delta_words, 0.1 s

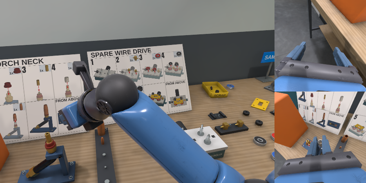R -180 289 404, -64 57 51, 62 0 78, 17. L -295 497 88, -78 57 24, 30 0 95, 94. Base. Camera 479, 0 47 88, 100 1 0

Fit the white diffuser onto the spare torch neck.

R left 34 up 29 near 17 ccw 2 close 6 L right 0 B500500500
